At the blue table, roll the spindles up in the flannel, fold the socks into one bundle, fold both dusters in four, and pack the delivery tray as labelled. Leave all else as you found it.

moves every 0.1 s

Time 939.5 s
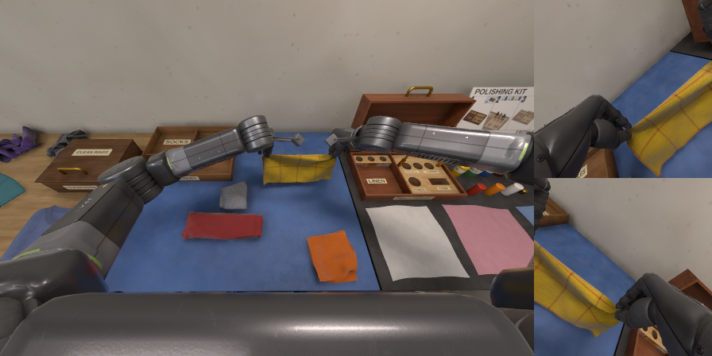C555 R557617357499600508489492599000t513536626i519551626m503552627r488547622l472549609e622550282 L500617357500600508490508401000t516461625i523448626m504451625r487453622l472451609e422586305 E500554

hold
hold
hold
hold
hold
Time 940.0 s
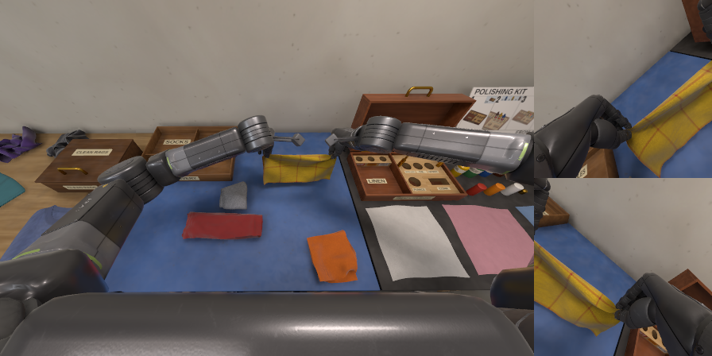C555 R557617357499600508489492599000t513536626i519551626m503552627r488547622l472549609e622550282 L500617357500600508490508401000t516461625i523448626m504451625r487453622l472451609e422586305 E500554

hold
hold
hold
hold
R501498492499500499500 L501498492499500500500
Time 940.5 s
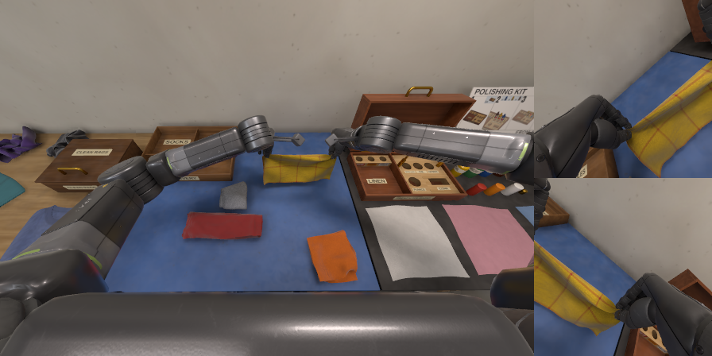C555 R557617357499600508489492599000t513536626i519551626m503552627r488547622l472549609e622550282 L500617357500600508490508401000t516461625i523448626m504451625r487453622l472451609e422586304 E500554

R503497486498501499500 L504497484498500500500
R504496482498501500500 L506497481
R503497482498500500500e506495491 L505498481498500500500
R502498482498500499500 L503499482498500500500
R501499483498500499500 L503499482497500500500
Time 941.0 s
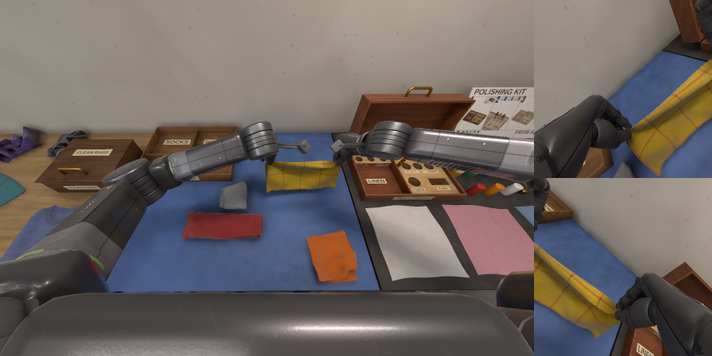C555 R560617348500600504490496599000t513536626i519551626m503552627r488547622l472549609e625549278 L503617348500600505490505401000t516461625i523448626m504451625r487453622l472451609e424588304 E500554

R501499483497500499500 L502500482497500500500
R502499482496500499500 L502499482497500500500
R501500481497500500500 L502500482497500500500e502501500
R501501482497500500500 L502501482497500500500e502501500
R500502482497500500500 L502502482497500500500e502503499
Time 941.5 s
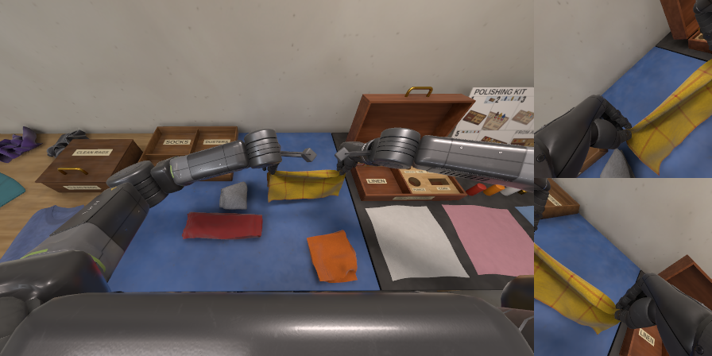C555 R561617339500600499490501600000t513536626i519551626m503552627r488547622l472549609e627549273 L504617339500600499490500401000t516461625i523448626m504451625r487453622l472451609e425589304 E500554

R500502484497500499500 L501502484497500500500
R500501489 L500501490
L499500495
hold
hold
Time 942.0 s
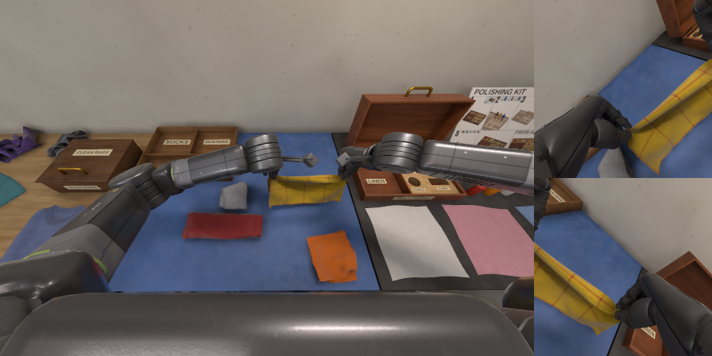C555 R561618335501600497490504599000t513536626i519551626m503552627r488547622l472549609e628550271 L505618335500600497490497401000t516461625i523448626m504451625r487453622l472451609e425591303 E500554

hold
hold
hold
hold
hold
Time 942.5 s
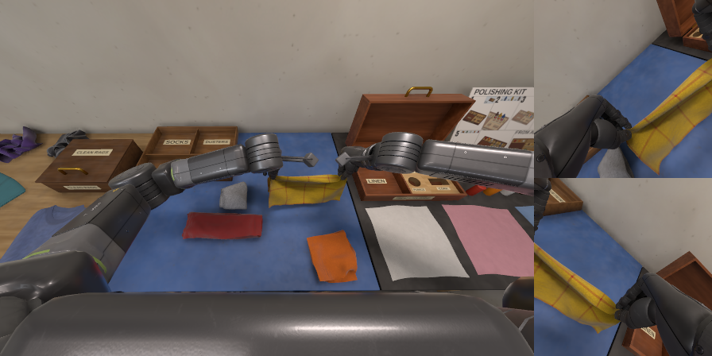C555 R561618335501600497490504599000t513536626i519551626m503552627r488547622l472549609e628550271 L505618335500600497490497401000t516461625i523448626m504451625r487453622l472451609e425591303 E500554

hold
hold
R499499499
hold
hold
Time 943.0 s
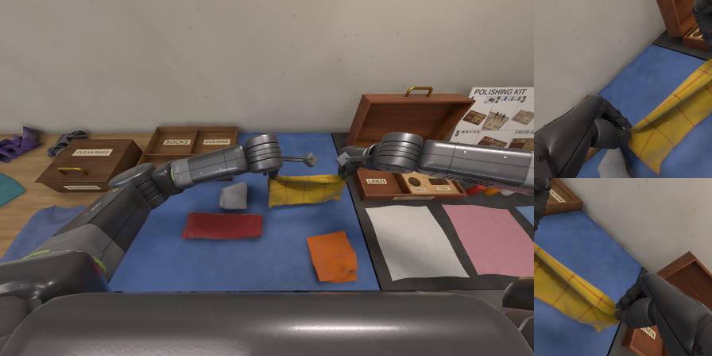C555 R561618335501600497490504599000t513536626i519551626m503552627r488547622l472549609e628550271 L505618335500600497490497401000t516461625i523448626m504451625r487453622l472451609e425591303 E500554

hold
hold
hold
hold
hold
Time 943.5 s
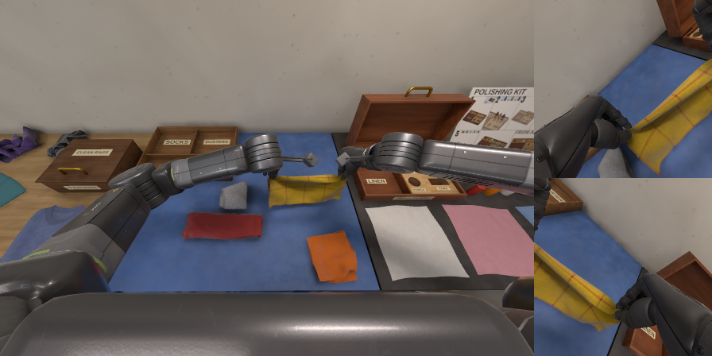C555 R561618335501600497490504599000t513536626i519551626m503552627r488547622l472549609e628550271 L505618335500600497490497401000t516461625i523448626m504451625r487453622l472451609e425591303 E500554

hold
hold
hold
hold
hold
hold
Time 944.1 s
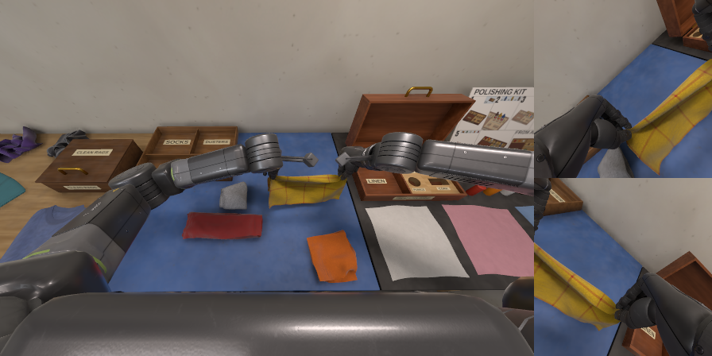C555 R561618335501600497490504599000t513536626i519551626m503552627r488547622l472549609e628550271 L505618335500600497490497401000t516461625i523448626m504451625r487453622l472451609e425591303 E500554

hold
hold
hold
hold
hold
R500499499499502500500 L498499500498497500500
